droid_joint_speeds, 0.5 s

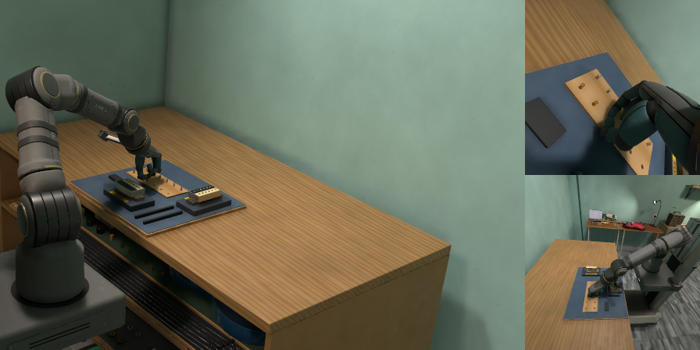R joints -79 40 -53 99 31 24 8, 495 291 19, 0 0 -100, 99 17 0, 0, tips 15 32 90, 16 45 92, 6 36 59. Torso joints 457. Base. Camera -618 -1243 843, 65 66 -38, 73 -67 10

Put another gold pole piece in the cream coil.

[-0.05, -0.05, -0.06, 0.00, -0.04, 0.06, 0.02, 1.00, 0.000, 0.000, 0.000, 0.000, 0.000, 0.000, 0.000, 0.000, 0.000, 0.000, 0.000, 0.000, 0.000]
